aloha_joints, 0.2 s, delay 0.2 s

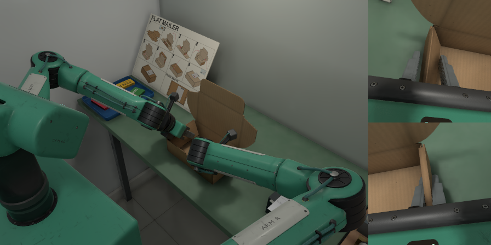R joints 95 21 -111 111 -134 78 -73, 614 -40 26, 66 -6 -75, -10 -99 -1, 9. L joints 95 45 -109 117 43 -60 85, 634 164 38, 66 -11 -75, -10 -99 6, 34. Torso joints 517. Base. Camera -17 -411 826, 57 51 -65, 65 -76 -3
[1.658, 0.781, -1.910, 2.041, 0.745, -1.053, 1.492, 0.31, 1.665, 0.369, -1.931, 1.934, -2.346, 1.369, -1.278, 0.08, 0.517, 0.000, 0.000, 0.000]

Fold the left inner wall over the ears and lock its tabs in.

[1.656, 0.755, -1.921, 2.030, 0.734, -1.092, 1.487, 0.31, 1.654, 0.368, -1.944, 1.929, -2.371, 1.365, -1.268, 0.06, 0.516, 0.000, 0.000, 0.000]
